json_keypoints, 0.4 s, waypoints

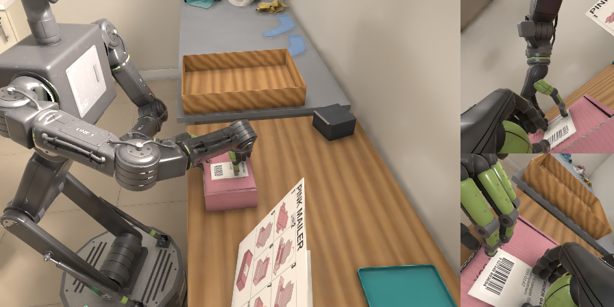R 499 33 868, 0 1 -100, -20 98 1, 44, tips 15 17 124, 21 76 125, 4 76 125, -13 77 122, -27 79 109. L 400 9 891, 68 19 -71, -69 -16 -71, 17, tips 15 -31 124, 21 -62 125, 3 -62 125, -13 -63 121, -27 -65 109. Base. Camera 661 -858 1639, -15 77 -62, 98 17 -3
{"right": {"points": [498.7, 31.1, 987.7, 505.4, 1.5, 867.3, 492.4, 63.8, 868.1], "thumb": [15.1, 17.3, 124.3], "index": [21.0, 75.6, 124.8], "middle": [4.2, 76.4, 125.3], "ring": [-12.5, 76.8, 121.6], "little": [-27.1, 78.7, 109.3]}, "left": {"points": [317.8, -13.4, 976.1, 386.9, 6.1, 878.1, 412.2, 12.0, 904.0], "thumb": [15.2, -30.7, 124.2], "index": [21.2, -62.5, 125.2], "middle": [3.5, -62.3, 124.9], "ring": [-12.8, -63.1, 121.3], "little": [-27.2, -64.9, 109.0]}, "base": [0.0, 0.0, 0.000]}

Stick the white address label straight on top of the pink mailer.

{"right": {"points": [497.6, 28.8, 977.7, 503.5, 1.0, 857.0, 490.6, 62.1, 858.5], "thumb": [13.8, 18.6, 124.5], "index": [21.0, 75.7, 124.8], "middle": [4.2, 77.1, 124.9], "ring": [-12.5, 76.9, 121.6], "little": [-27.2, 78.8, 109.3]}, "left": {"points": [307.8, 71.9, 1003.4, 372.7, 86.6, 901.9, 399.1, 91.8, 926.0], "thumb": [14.9, -31.0, 124.1], "index": [21.2, -62.7, 125.3], "middle": [3.5, -63.1, 125.0], "ring": [-12.8, -63.4, 121.4], "little": [-27.2, -64.6, 108.9]}, "base": [-0.1, 0.0, 0.000]}
